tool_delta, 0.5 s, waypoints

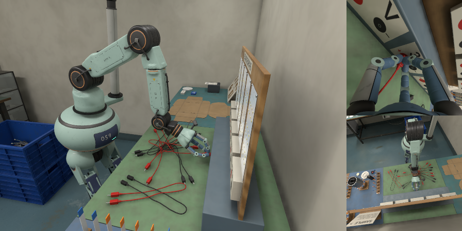R 149 502 738, 82 50 -28, -4 -43 -90, 2, tips 0 -11 145, 2 1 141, -10 9 146. Base. Camera 556, 0 40 92, 100 1 0

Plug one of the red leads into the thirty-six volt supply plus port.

R498500500500500500518t500523485i479488481m530481475 B500500500
